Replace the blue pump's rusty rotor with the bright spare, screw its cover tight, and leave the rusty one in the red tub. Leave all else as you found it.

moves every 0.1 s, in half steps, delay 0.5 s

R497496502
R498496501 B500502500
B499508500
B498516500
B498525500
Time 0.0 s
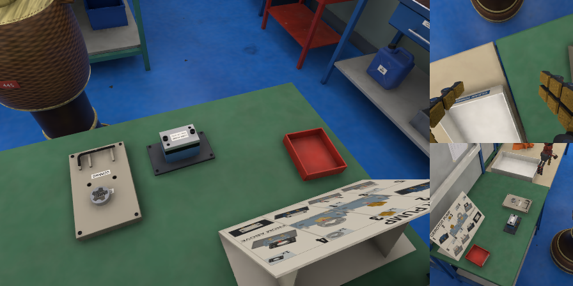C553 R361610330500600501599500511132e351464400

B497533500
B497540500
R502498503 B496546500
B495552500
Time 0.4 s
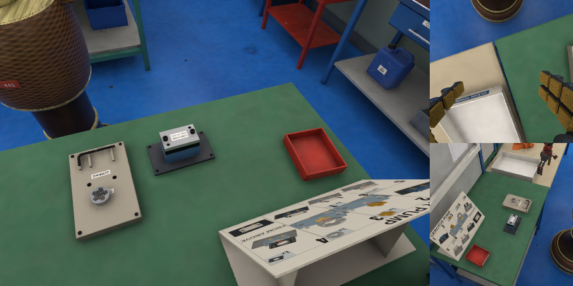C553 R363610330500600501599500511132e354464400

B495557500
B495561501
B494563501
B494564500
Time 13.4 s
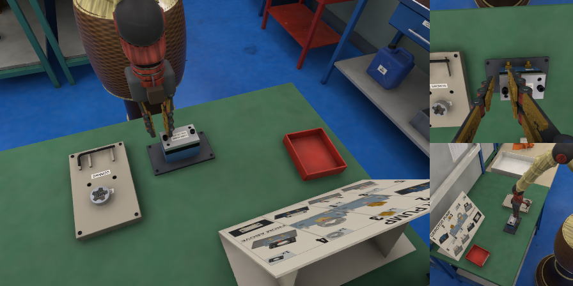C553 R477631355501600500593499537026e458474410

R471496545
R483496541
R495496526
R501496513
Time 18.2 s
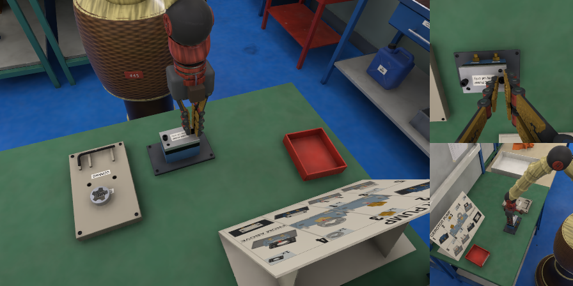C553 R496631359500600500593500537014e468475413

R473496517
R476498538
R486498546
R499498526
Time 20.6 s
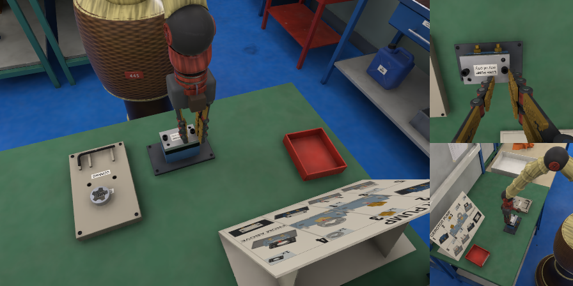C553 R497631353500600501593500537027e468477410

R520498472
R530496433
R513498441
R490498476
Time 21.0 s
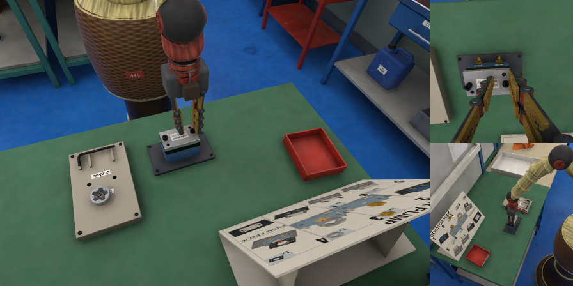C553 R493631363501600499593499537027e466474415

R475494517
R470494539
R465496554
R467496555
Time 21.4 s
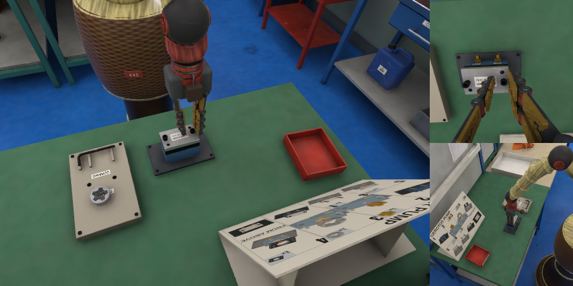C553 R496631357500600500593500537026e468476412

R485498544
R501500521
R520498472
R530498433
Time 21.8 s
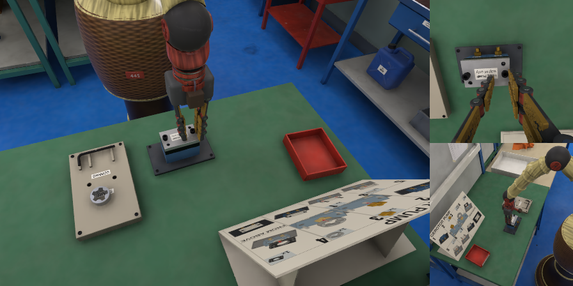C553 R495631356501600500593500536027e467476412

R515498440
R490498476
R477494516
R472494538
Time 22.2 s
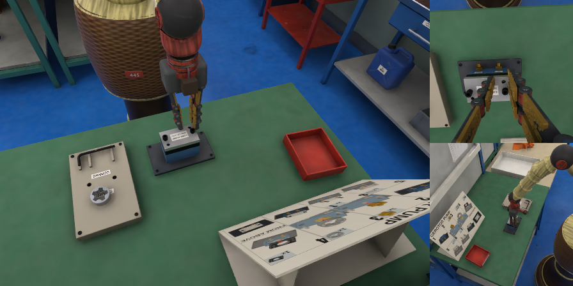C553 R493631364501600499593499537026e466474416

R466494556
R467494555
R485496544
R501494521
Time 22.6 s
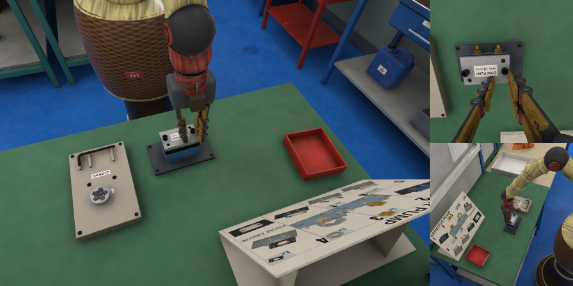C553 R496631354500600501593500537027e468478410

R519494470
R529498429
R514500442
R488500484
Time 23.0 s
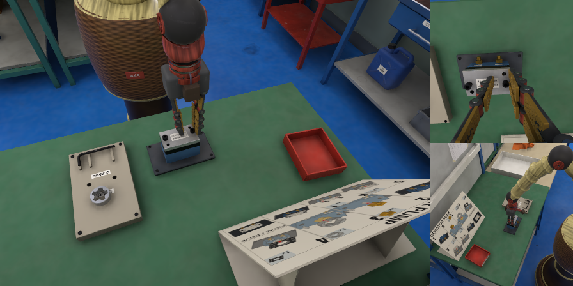C553 R493631361501600499593499537028e466474415

R473494525
R470494544
R467494550
R471496545
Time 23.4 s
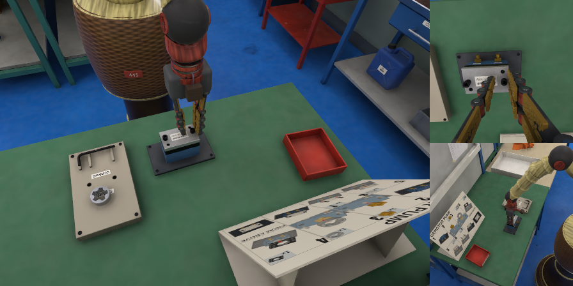C553 R496631354500600500593500537025e469478410

R484496540
R496496528
R500496516
hold
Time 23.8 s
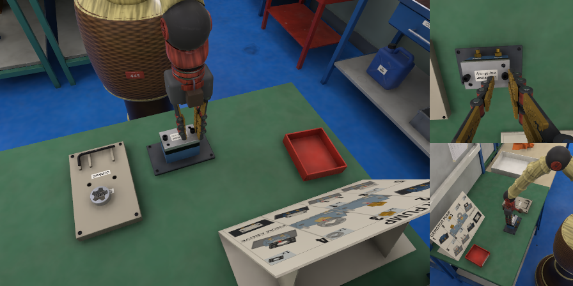C553 R495631357501600500593499536027e467476413

hold
hold
hold
hold
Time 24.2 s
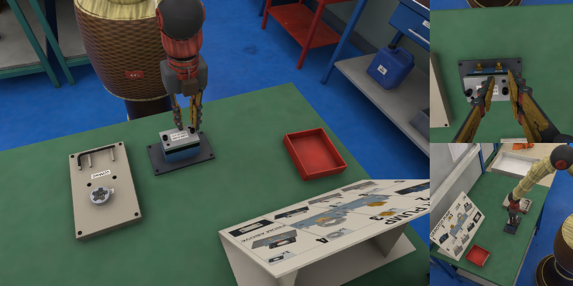C553 R493631364501600500593500537026e466474416

R497488502
R497480502500498500500
R497472499500488500500
R493472497500474500540
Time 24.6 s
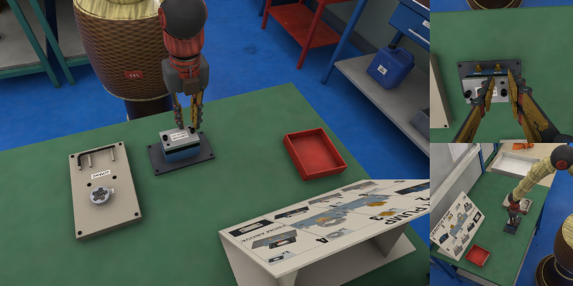C553 R493631365500600500593500537025e467474416

R492478491500454500540
R489488490500436500540
R490494487500426500540
R489496486500422500540
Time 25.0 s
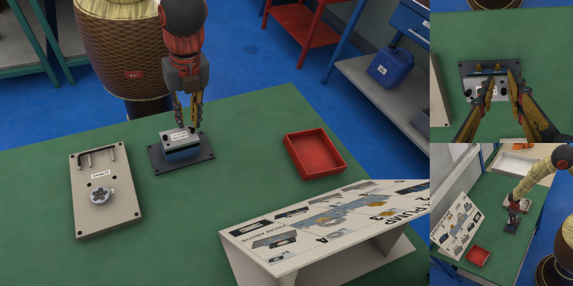C553 R493629365500600500593500537025e466473417

R489496486498420501540
R487498487498420501533
R488498488498420501500
R488498488500422500500
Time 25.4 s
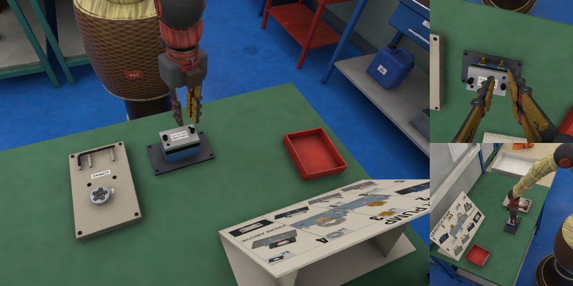C553 R492625363500600500577500563027e465471418

R488500488500424500500
R488506488498430501500
R492520491498446501500
R495536496498466501500
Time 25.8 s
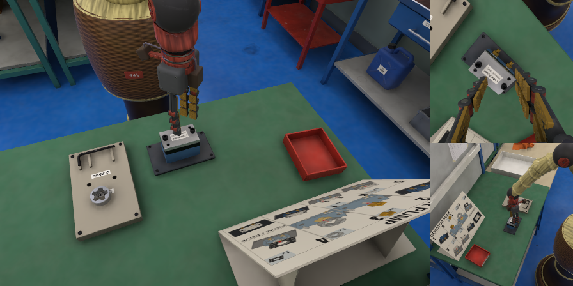C553 R490625360500600500531500595058e464472417

R496546500500484500500
R497544499500496500460
R498528501499500498460
R498514504497500499460
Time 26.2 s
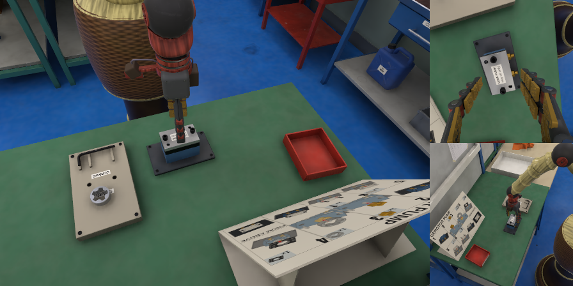C553 R488626357500600500478500598074e463473415

R496504505
R497500502500502500460
R498496501500502500460
R498498501500500500460
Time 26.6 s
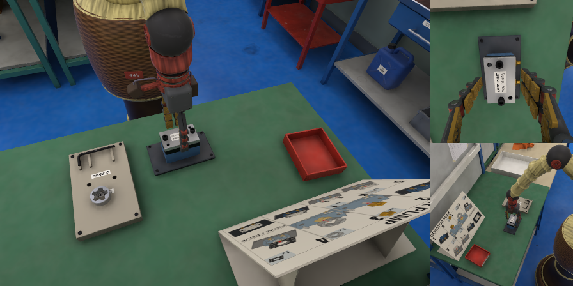C553 R488636356500600501463499593074e465479408

R498498504500500500490
R498498504500500500490
R498498504500500500490
hold
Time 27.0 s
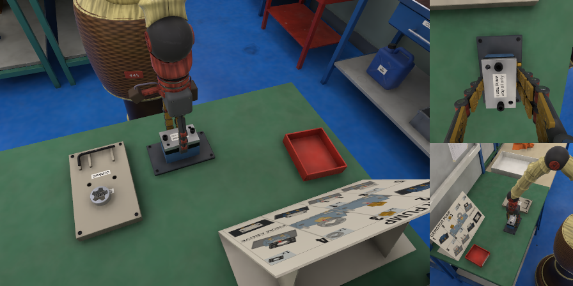C553 R488638356500600500463500593058e465480408

hold
R498492504
R498488504
R498482504
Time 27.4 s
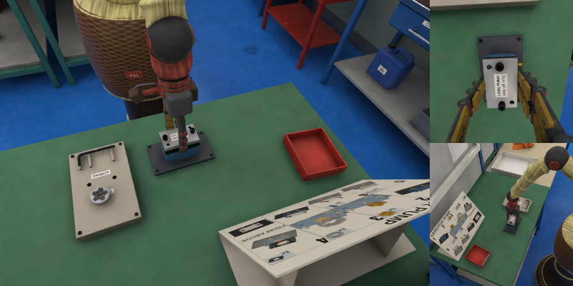C553 R488637356500600500463500593055e465480408

R498478504
R498480504
hold
hold
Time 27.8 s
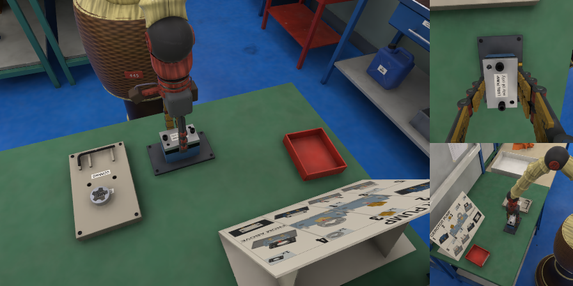C553 R488637356500600500463500593055e465480408

R498490504
R498496504
R498502504
R498506504502500499515
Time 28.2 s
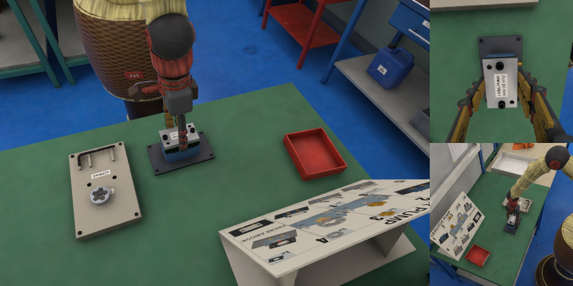C553 R488636356500600499463500593055e465479409

hold
hold
hold
hold
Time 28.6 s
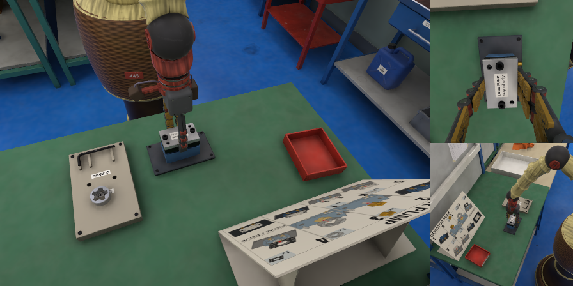C553 R488636356500600499463501593055e465479409

R499498498
hold
hold
hold
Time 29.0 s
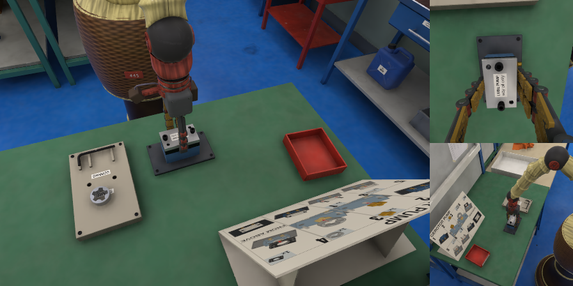C553 R488638356500600500463500593065e465480408

hold
R497488502
R497478502
R498462501
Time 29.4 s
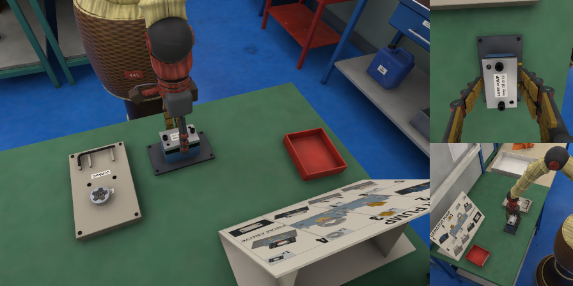C553 R488638356500600500463500593070e465480408

R497450502500502500500
R497448499500510500500
R493456497500524500460
R493470492500542500460
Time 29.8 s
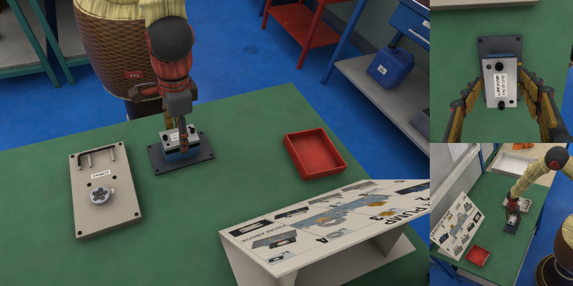C553 R488636356500600500463500593070e465479409

R489484490500558500460
R487494487502570499500
R486498485502574499460
R486498485500574500464
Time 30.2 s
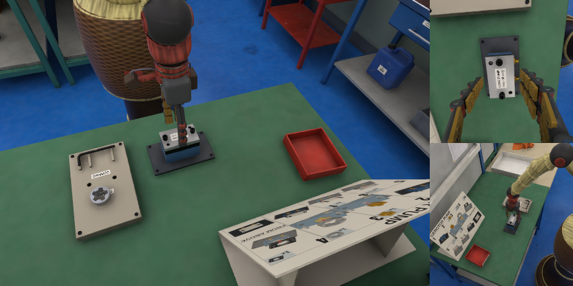C553 R487628356500600500467500595070e463475413

R486498488500574500500
R487498489500576500500
R486496488500576500500
R487496487500574500500
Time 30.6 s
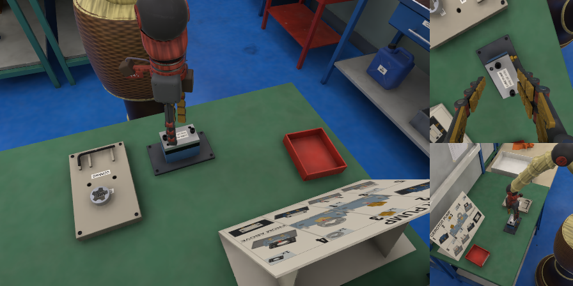C553 R485625352500600500517500599053e461474413

R487498487499570498500
R489504490499560498500
R490510495500546500500
R493516497500526500500
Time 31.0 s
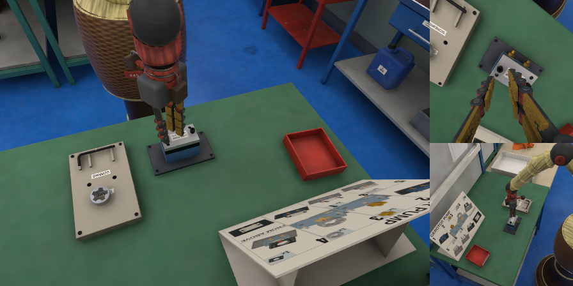C553 R483626350500600501560500580025e461474412

R496520500500510500500
R498516501
R497510502
R487502506
